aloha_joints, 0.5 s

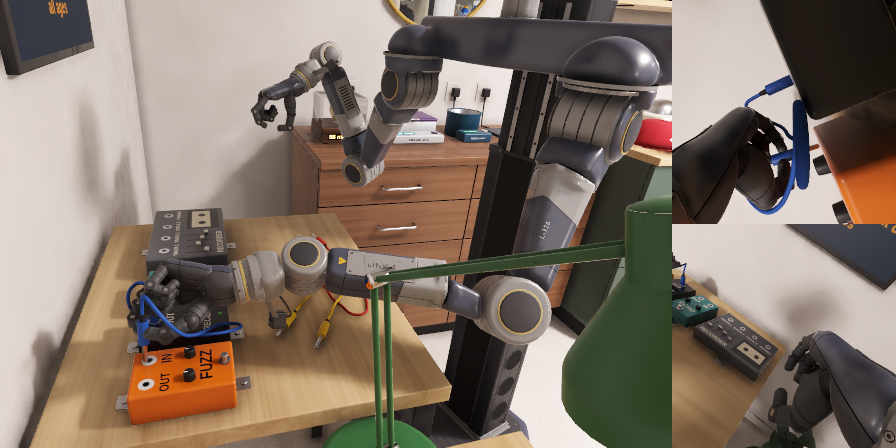R joints 94 39 -25 123 74 -107 -6, 324 -410 222, 27 15 -95, 96 -8 26, 14, tips 17 26 106, 17 67 108, 6 43 74, -10 40 66, -22 39 60. L joints 10 38 -50 67 -34 -25 -14, 720 54 94, 89 40 -24, -43 90 -10, 1, tips 15 -34 107, 19 -56 109, 7 -45 62, -10 -43 56, -22 -42 51. Torso joints 533. Base. Camera 760 566 475, -50 -76 -42, -85 52 6
[0.177, 0.670, -0.872, 1.175, -0.593, -0.430, -0.241, 0.01, 0.015, -0.034, 0.107, 0.019, -0.056, 0.109, 0.007, -0.045, 0.062, -0.010, -0.043, 0.056, -0.022, -0.042, 0.051, 1.641, 0.688, -0.438, 2.149, 1.287, -1.874, -0.099, 0.15, 0.017, 0.026, 0.106, 0.017, 0.067, 0.108, 0.006, 0.043, 0.074, -0.010, 0.040, 0.066, -0.022, 0.039, 0.060, 0.533, 0.000, 0.000, 0.000]

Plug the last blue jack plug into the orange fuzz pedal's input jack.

[0.194, 0.687, -0.892, 1.207, -0.538, -0.457, -0.283, 0.00, 0.018, -0.043, 0.103, 0.021, -0.046, 0.103, 0.007, -0.044, 0.062, -0.011, -0.043, 0.056, -0.022, -0.042, 0.051, 1.643, 0.688, -0.436, 2.150, 1.290, -1.876, -0.100, 0.15, 0.017, 0.027, 0.106, 0.017, 0.068, 0.108, 0.006, 0.043, 0.074, -0.010, 0.040, 0.066, -0.021, 0.039, 0.060, 0.533, 0.000, 0.000, 0.000]
